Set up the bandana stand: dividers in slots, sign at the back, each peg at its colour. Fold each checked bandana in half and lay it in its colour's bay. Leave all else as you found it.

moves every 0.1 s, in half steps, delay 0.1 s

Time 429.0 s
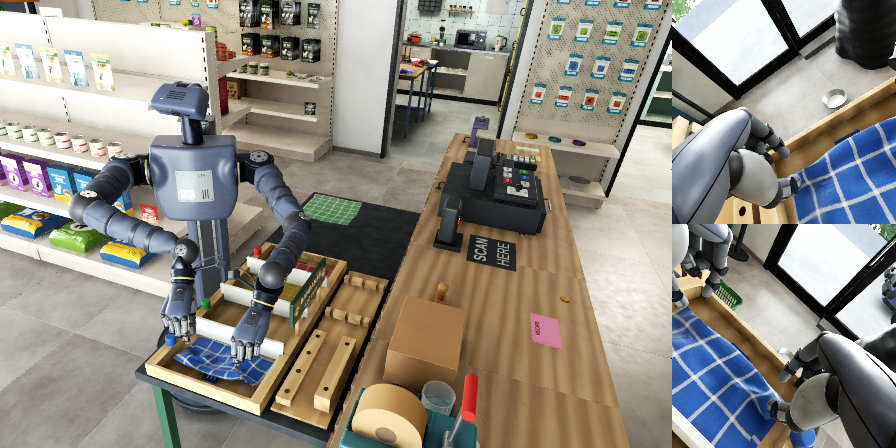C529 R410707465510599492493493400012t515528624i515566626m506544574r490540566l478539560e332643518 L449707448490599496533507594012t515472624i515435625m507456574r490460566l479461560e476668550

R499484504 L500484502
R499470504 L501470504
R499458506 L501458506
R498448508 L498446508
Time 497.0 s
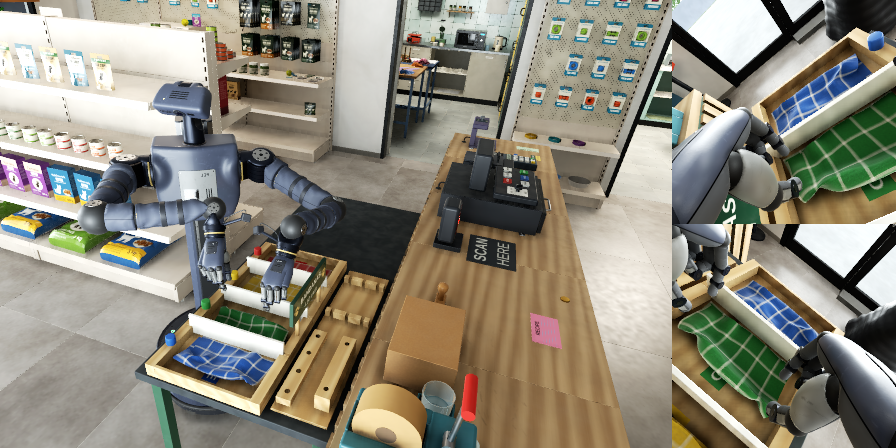C529 R425696511521598507489509401017t515524624i515569625m507543574r490540566l478539559e339647514 L462696492497600501533500594017t515475624i515431626m507456574r490460566l478461559e504669584

R466446504496504499500t500488500i500512500 L489446504501500504500t500511500i500489500
R467448502496504501500t500480500i500520500 L486448505t500519500i500481500
R463450501496506501500t500475500i500525500 L484450507501500502500t500524500i500476500
R461454501498506501500t501477499i501522499e469456503 L482452506503500505500t500525499i500476498
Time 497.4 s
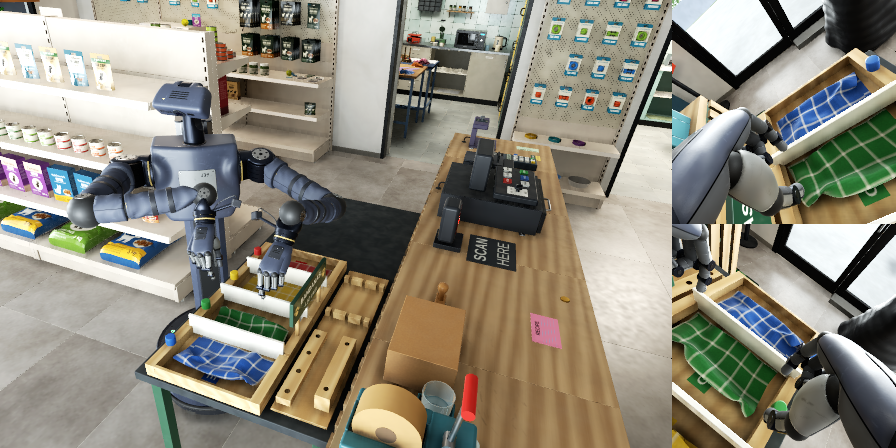C529 R418685512522598503486506401033t515514624i515581626m507543574r490540566l478539559e333641513 L459685492494600501533501594032t515485624i515420626m507456574r490460566l478461559e503665581

R457454498500506502500t500482498i500516498e463440508 L480454508501498504500t500519498i500483497
R456456496500506502500i500508498e460438511 L479456509501496502500i500491498
R455456498500506502500e459440515 L477456509
R455456498498508501500e461448516 L478454507501498502500
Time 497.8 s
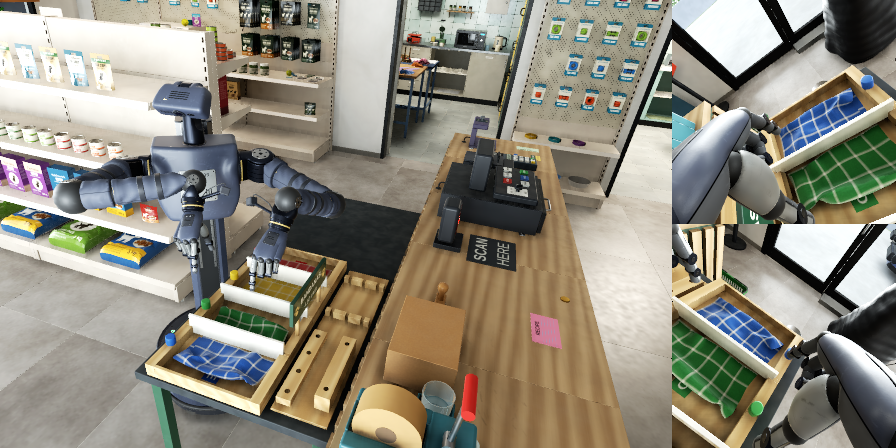C529 R409675512521598501482504402071t515489623i515605624m507543574r490540566l478539559e326631514 L455675494492600503531500595070t515511623i515395624m507456574r490460566l478461559e502661579

R455456498498508501500e461450517 L477458509
R455456498500506502500e460454519 L477456509500498502500
R455456498499506504500e461464517 L477456509500498502500
R455456498499508504500e462462522 L477456509501498502500
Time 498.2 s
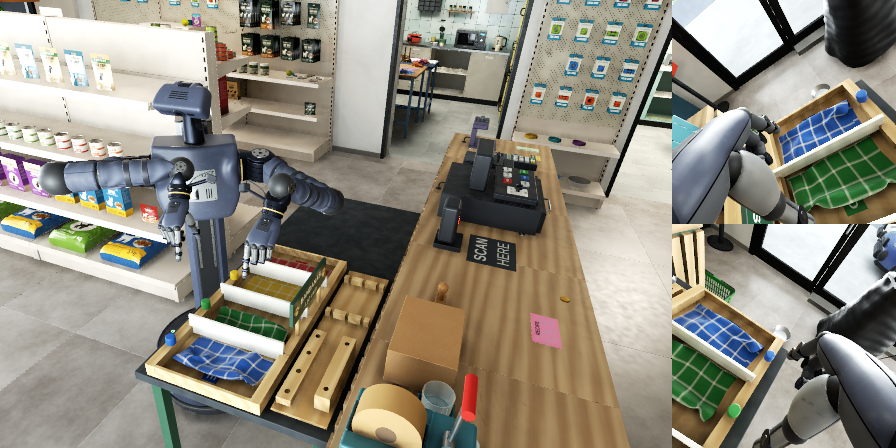C529 R399666511520598498477503403070t515487623i515602625m507543574r490540566l478539559e317620518 L450666496490599503530500595072t515512623i515394624m507456574r490460566l478461559e501656576

R456456496500508502500e461456528 L478456507501498502500
R456456496500506502500e459466525 L480456508501498502500
R455456498498506501500e461472526 L477456509501498502500
R455456498498508501500e462464532 L477458509501498502500
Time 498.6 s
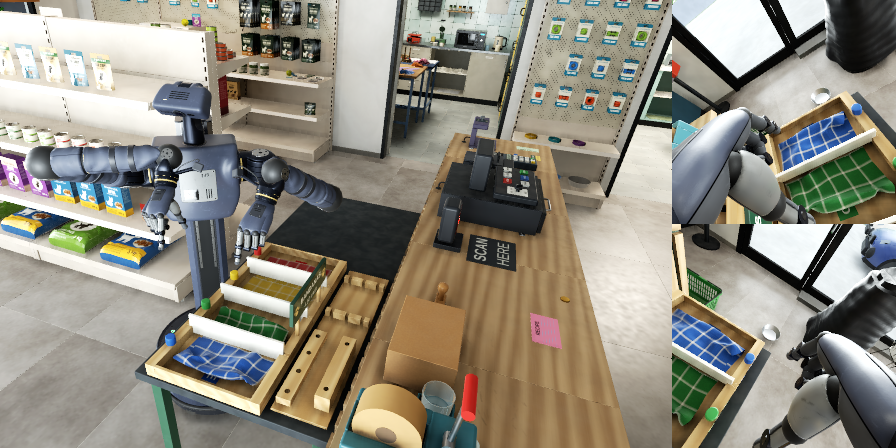C529 R390656510519598496472502404070t515487623i515602625m507543574r490540566l478539559e308612523 L445656497489599503529500596072t515512623i515394624m507456574r490460566l478461559e499652573

R460460497500506502500e466468529 L480460508500498502500
R467466498500506502500 L484466507500498502500
R476478498 L489476504
R486486499 L494486501
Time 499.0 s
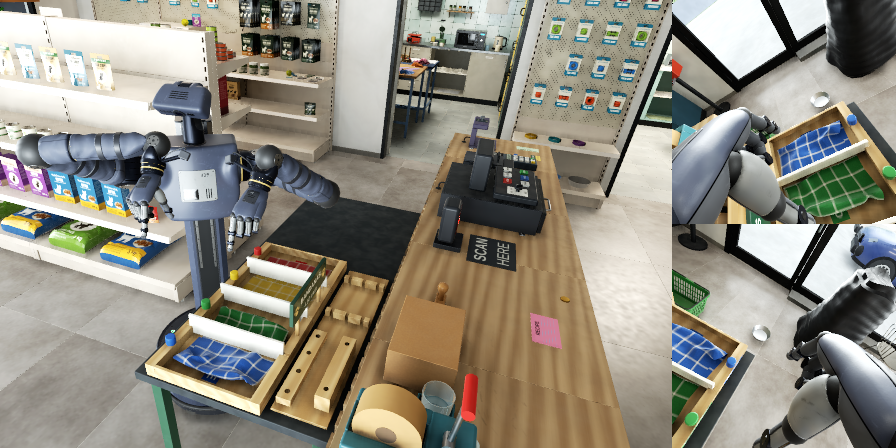C529 R381648509517598495467501406070t515487623i515602625m507543574r490540566l478539559e301606529 L441648499487599503527500596072t515512623i515394624m507456574r490460566l478461559e497647570

R494492499 L498494501
L500498502
L500498500500498500500
L500500500
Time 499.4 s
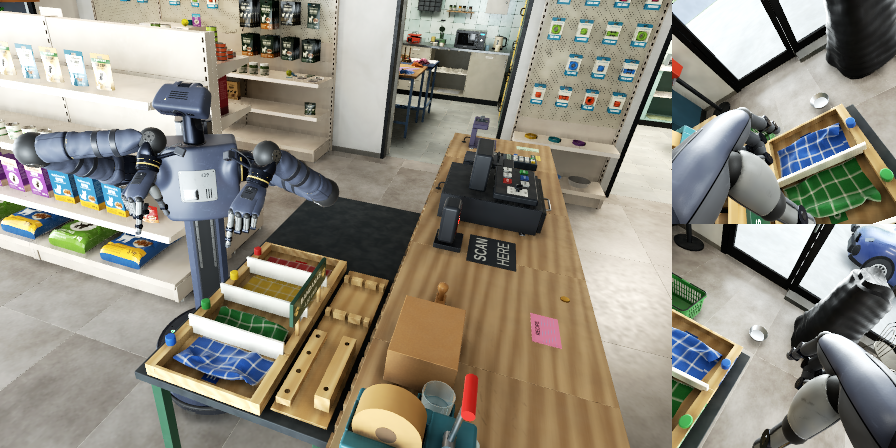C529 R379646509517598494466500406070t515487623i515602625m507543574r490540566l478539559e299606529 L440646499487599504527500596072t515512623i515394624m507456574r490460566l478461559e496646569

hold
hold
hold
hold
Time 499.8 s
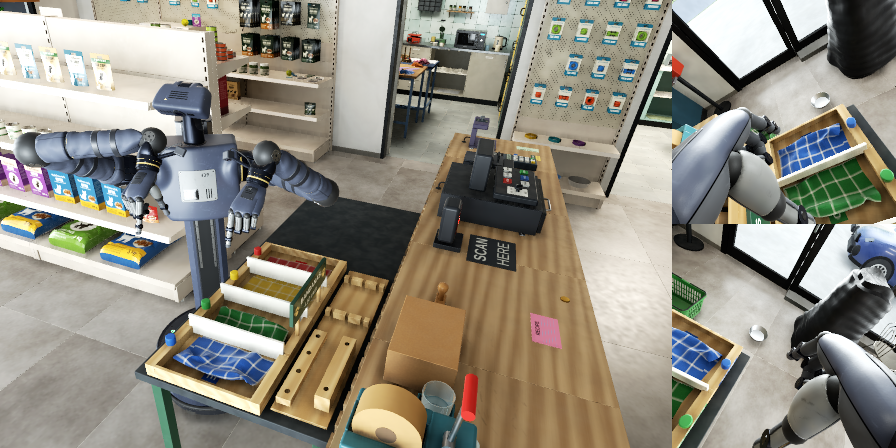C529 R379646509517598494466500406070t515487623i515603625m507543574r490540566l478539559e299606529 L440646499487599504526500597072t515512623i515394624m507456574r490460566l478461559e496646569

hold
hold
hold
hold
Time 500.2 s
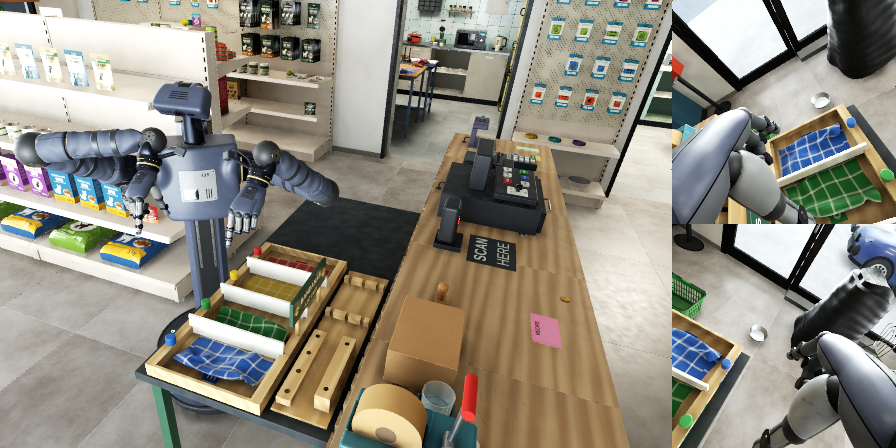C529 R379646509517598494467500406071t515487623i515603625m507543574r490540566l478539559e299606529 L440646499487599503526500596072t515512623i515394624m507456574r490460566l478461559e496646569

hold
hold
hold
hold
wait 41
done
